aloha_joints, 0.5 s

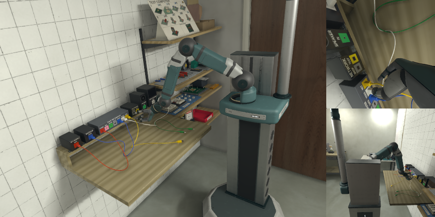R joints 69 50 110 -33 170, 282 -614 941, 45 -89 0, -12 -7 -99, 11, tips 15 28 124, 15 66 125, 6 43 74. Torso joints 697. Base. Camera 1231 431 1589, -69 -60 -40, -61 78 -11
[1.211, 0.869, 1.912, -0.576, 2.970, 0.12, 0.015, 0.028, 0.124, 0.015, 0.066, 0.125, 0.006, 0.043, 0.074, 0.697, 0.000, 0.000, 0.000]

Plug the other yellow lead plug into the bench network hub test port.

[1.234, 0.689, 2.140, -0.595, 2.627, 0.15, 0.015, 0.026, 0.124, 0.015, 0.068, 0.125, 0.006, 0.044, 0.074, 0.697, 0.000, 0.000, 0.000]
